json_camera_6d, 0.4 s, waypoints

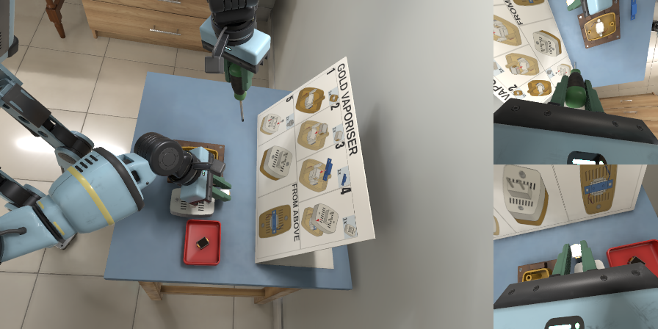R -51 63 761, 54 40 74, -1 88 -47, 19. L -16 -167 638, 3 40 92, -84 -49 24, 29. Camera 758, 18 -46 -87
{"right": {"position": [-0.051, 0.063, 0.761], "rotation": [0.839, -0.251, -0.483, -0.008, 0.881, -0.472], "gripper": 0.019}, "left": {"position": [-0.016, -0.167, 0.638], "rotation": [-0.541, 0.776, -0.324, -0.841, -0.486, 0.239], "gripper": 0.029}}

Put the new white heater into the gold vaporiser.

{"right": {"position": [-0.068, 0.019, 0.738], "rotation": [0.777, -0.527, -0.345, 0.407, 0.838, -0.365], "gripper": 0.014}, "left": {"position": [-0.016, -0.167, 0.638], "rotation": [-0.541, 0.777, -0.323, -0.841, -0.486, 0.240], "gripper": 0.000}}
